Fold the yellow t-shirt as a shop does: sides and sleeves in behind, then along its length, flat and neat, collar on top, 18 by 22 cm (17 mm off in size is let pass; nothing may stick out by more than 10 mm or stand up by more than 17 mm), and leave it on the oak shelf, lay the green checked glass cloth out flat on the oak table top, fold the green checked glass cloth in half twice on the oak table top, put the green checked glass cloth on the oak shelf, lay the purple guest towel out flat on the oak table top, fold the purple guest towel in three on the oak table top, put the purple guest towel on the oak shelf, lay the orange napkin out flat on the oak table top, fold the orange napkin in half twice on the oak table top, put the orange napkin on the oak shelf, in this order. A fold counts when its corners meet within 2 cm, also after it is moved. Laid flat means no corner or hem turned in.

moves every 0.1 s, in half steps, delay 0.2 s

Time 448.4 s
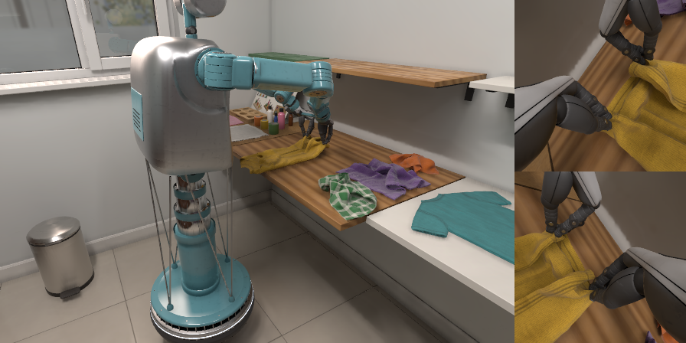C524 R569619595502600502562497579000t514540624i522550626m504542622e543539511 L553619624503600500401503486000t515461626i522451625m508448626e463548646

R471470482507500495500 L470468483503500490500
R472472484507500495500e506488469 L472474484500500491500e475492520
R477476487507500495500 L477480487499500493500e479492516
R484484491505500496500 L484486491501500494500
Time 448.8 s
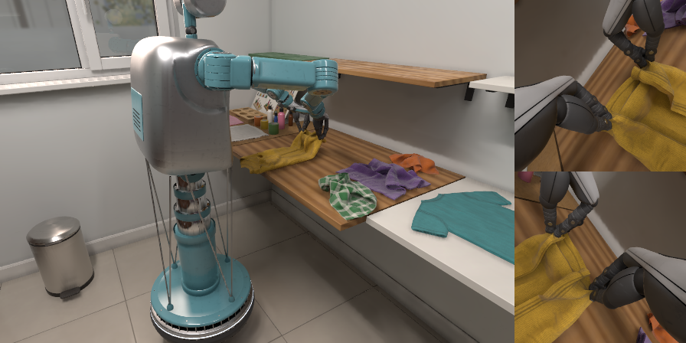C524 R564612591506599508562490578000t514540624i522550626m504542622e545537502 L547611621510599502402510486000t515461626i522451625m508448626e457546651

R491494495 L490492494
R497498498
hold
hold
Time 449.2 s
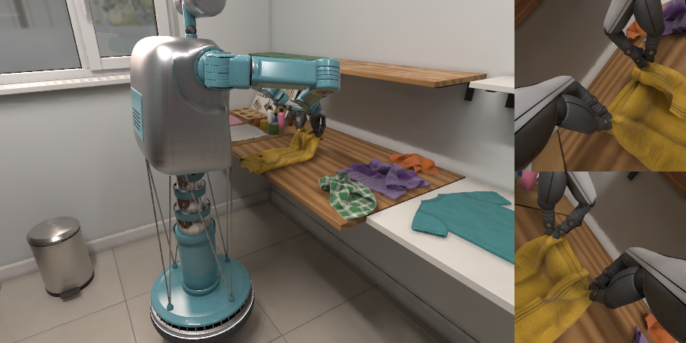C524 R561609590509599511561486578000t514540624i522550626m504542622e546536498 L544609619514599502402514486000t514461626i522451625m508448626e454545654

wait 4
B497500500
B487500500
R498498499 B474500500
B461500501
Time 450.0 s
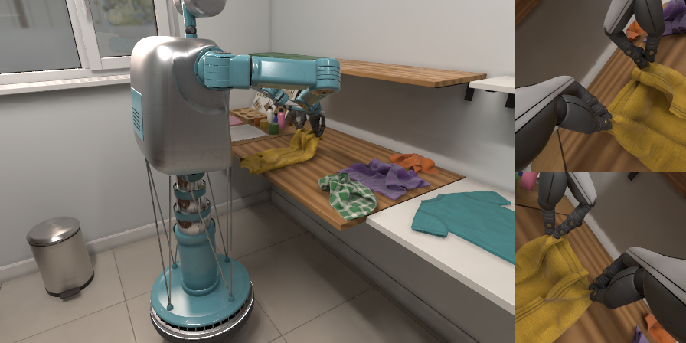C524 R560609590509599511561486578000t514540624i522550626m504542622e546535498 L544609619514599502402514486000t514461626i522451625m508448626e454545654

B450500501
B443500501
B441500500
B441500500
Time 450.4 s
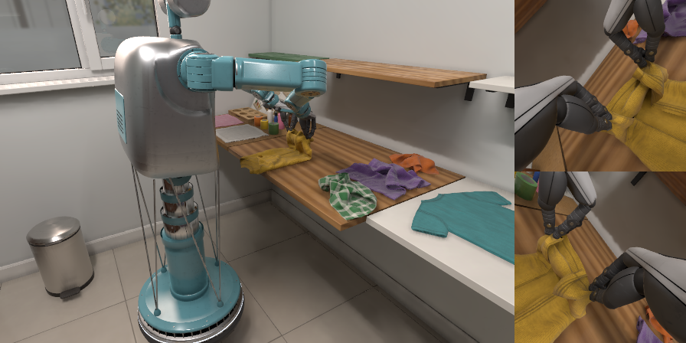C524 R547609582508599511561486578000t514540624i522550626m504542622e532535490 L530609611514599502402514486000t514461626i522451625m508448626e440545646

B444499501
B451499501
Lt506457477 B462500501
B474500500
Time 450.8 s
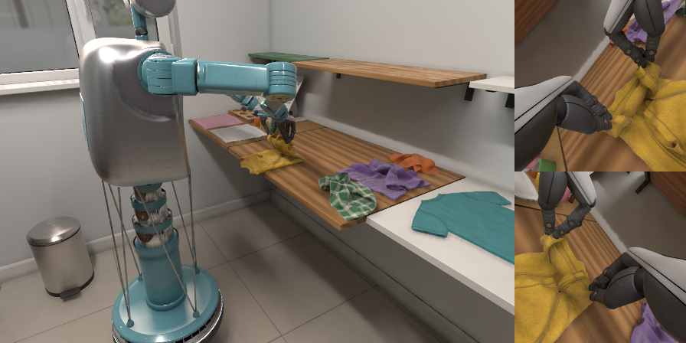C524 R523608569509599511561486578000t514540624i522550626m504542622e509535478 L507609598514599502402514486000t514461626i522451625m508448626e417545633

B487500500
hold
Lm497514492
hold
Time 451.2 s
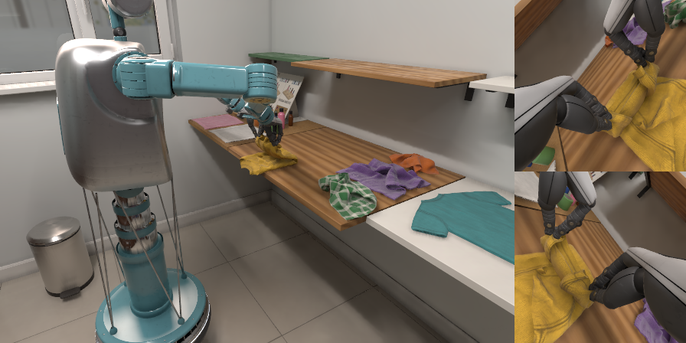C524 R512608563509599511561486578000t514540624i522550626m504542622e498535471 L495608592514599502402514486000t515461626i522451625m508448626e406545626

hold
hold
hold
hold
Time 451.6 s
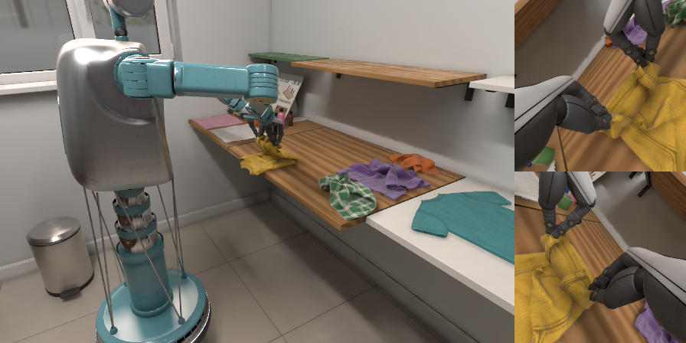C524 R513609563509599511561486578000t514540624i522550626m504542622e499535472 L496609592514599502402514486000t512459625i522452625m503448626e406545627

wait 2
R498502499501500498500 L498502499501500498500
R497504498504500498500 L497504498500500496500
R492508493507500495500 L491508495501500491500
R490512490509500492500 L488512493501500489500
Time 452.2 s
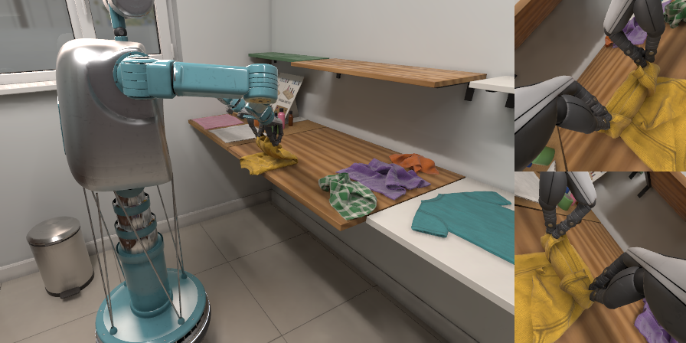C524 R513609563509599511561486578000t514540624i522550626m504542622e499536471 L496609592514599502402514486000t512459625i522452625m503448626e406546627

R486518488512500491500 L484518491502500485500
R484520488515500490500 L483520490502500480500
R483522486516500488500 L481522489502502480500
R483522486516500488500 L481520489504502481500
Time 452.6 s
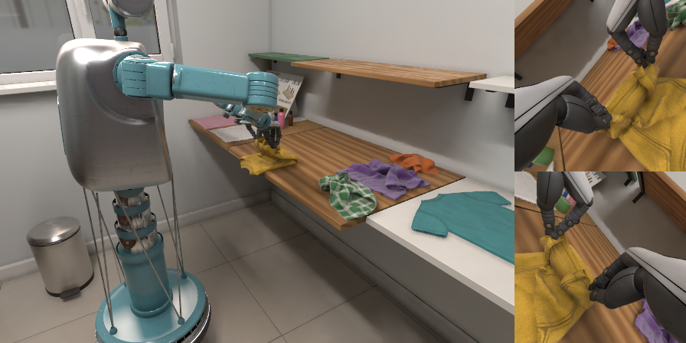C524 R511611562514597518560477577000t514540624i522550626m504542622e498541467 L494611591522597503404522486000t512459625i522452625m503448626e402550628

R483522486516500488500 L483520490503500479500
R484522488517502487500 L483522490503500479500
R485522489517500487500e485542482 L483524493503500479500
R485524489517500487500 L484522491503500479500
